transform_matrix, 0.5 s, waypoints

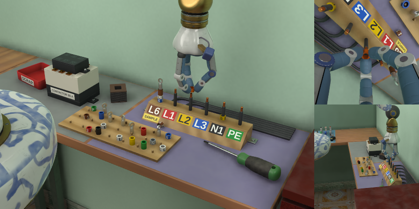R 583 -67 814, 0 0 -100, -41 91 0, 8, tips 0 -15 146, 11 5 146, -8 3 145. Base. Camera -151 -544 1243, 69 54 -48, 62 -78 1
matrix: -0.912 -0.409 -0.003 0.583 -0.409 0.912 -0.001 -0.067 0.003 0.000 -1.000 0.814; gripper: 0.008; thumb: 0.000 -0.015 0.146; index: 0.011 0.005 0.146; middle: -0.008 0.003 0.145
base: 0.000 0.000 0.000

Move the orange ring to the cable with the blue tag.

matrix: -0.912 -0.409 -0.003 0.588 -0.409 0.912 -0.001 -0.108 0.003 0.001 -1.000 0.812; gripper: 0.000; thumb: 0.000 -0.014 0.145; index: 0.009 0.004 0.144; middle: -0.008 0.004 0.145
